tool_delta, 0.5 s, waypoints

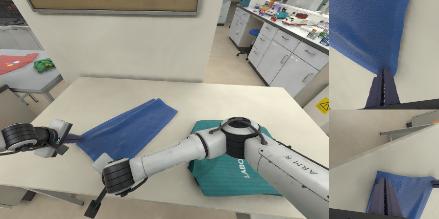R -215 531 174, -44 85 30, -71 -53 46, 3. L -406 530 322, -3 86 50, -33 46 -82, 3. Base. Head 0 46. Camera 1372, 0 72 70, 100 0 0

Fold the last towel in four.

R511502502500502504504 L496505498500500501504 B500500500
